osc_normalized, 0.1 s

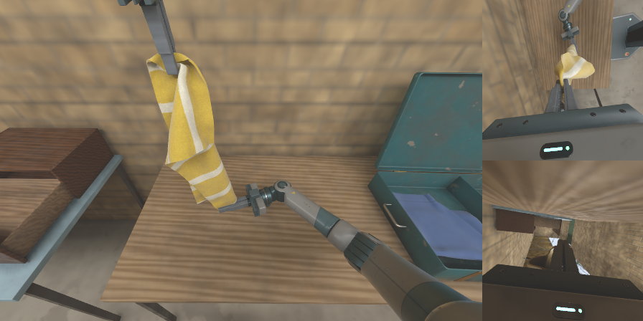R 552 79 94, -25 96 -12, -97 -25 0, 3. L 565 147 611, 21 -2 -98, -98 0 -21, 7. Base. Head 0 42. Camera 140 0 724, 74 0 -67, 0 -100 0

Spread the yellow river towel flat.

[0.020, -0.050, 0.008, -0.039, -0.015, -0.040, 1.00, 0.017, 0.056, -0.024, -0.017, 0.006, -0.002, 0.90, 0.000, 0.000, 0.000, 0.000, 0.000]
